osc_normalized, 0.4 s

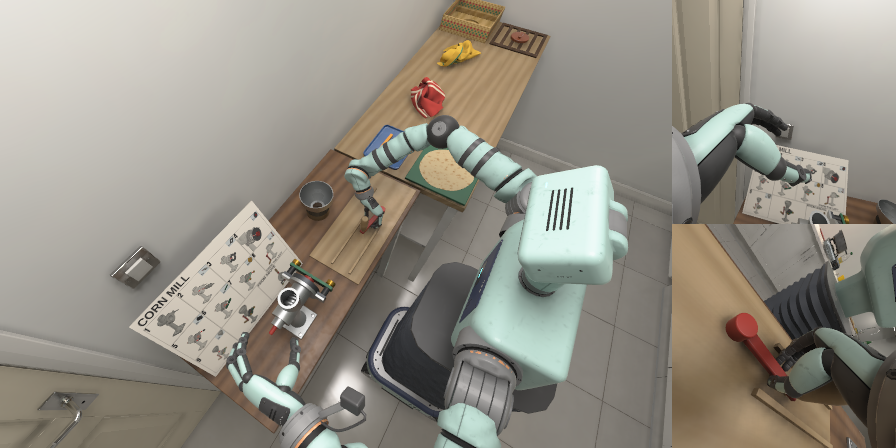R 444 -165 23, 4 23 -97, -99 15 -1, 17, tips 12 25 104, 18 53 105, 4 54 104. L 375 376 488, 56 -67 -49, -83 -49 -26, 62, tips 13 -2 105, 18 -76 106, 3 -77 105. Base. Camera 244 391 982, 27 -43 -86, -85 -53 0

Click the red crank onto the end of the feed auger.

[-0.009, -0.044, 0.188, 0.000, 0.000, 0.000, 0.42, 0.000, -0.031, -0.002, -0.002, 0.020, 0.001, 0.000, 0.007, 0.001, 0.074, -0.592, -0.376, 0.068, -0.130, -0.440, -0.26, 0.000, -0.018, 0.002, 0.000, 0.002, 0.001, 0.000, 0.013, 0.000, 0.000, 0.000, 0.000]
